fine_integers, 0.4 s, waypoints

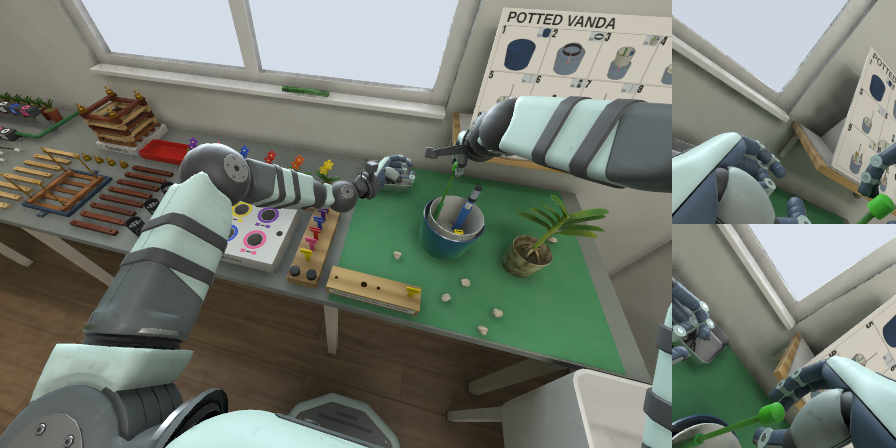R 662 -126 1052, 15 -9 -98, 99 -1 16, 25, tips 13 19 105, 20 56 106, 5 58 105, -8 34 55. L 672 -38 1015, 22 -97 -5, -97 -22 5, 13, tips 14 -21 91, 14 -58 92, 5 -37 62, -8 -34 55. Base. Head 15 51. Camera 129 19 1444, 60 16 -78, 25 -97 0
66166,-12628,105208,21130,20822,689,2506,1253,1929,10474,1966,5634,10604,534,5757,10547,-833,3375,5515,67154,-3763,101496,14279,-10870,13145,1341,1404,-2102,9082,1413,-5757,9171,537,-3650,6242,-810,-3379,5528,0,0,0,2547,8950

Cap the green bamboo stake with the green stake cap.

66143,-12613,105227,21125,20821,687,897,1256,2682,10485,1964,4722,10582,533,4876,10549,-835,3375,5525,67147,-3759,101493,14286,-10879,13140,1346,1413,-2122,9076,1404,-5757,9164,539,-3659,6192,-812,-3379,5458,11,-11,-2,2541,8950
